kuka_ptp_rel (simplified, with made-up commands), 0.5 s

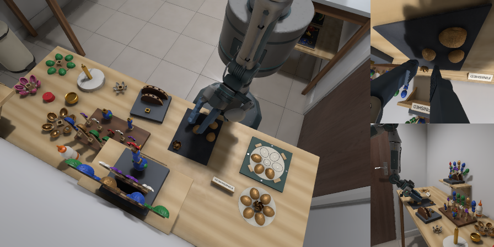R joints -6 53 131 19 -53 8, 572 -12 45, 73 -19 -65, 32 94 8, 32. Torso joints 244. Base. Camera 872 79 699, -40 -20 -89, -49 87 3

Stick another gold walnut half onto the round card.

PTP_REL {A1 -0.01, A2 2.79, A3 -1.46, A4 -0.33, A5 -1.27, A6 0.54}
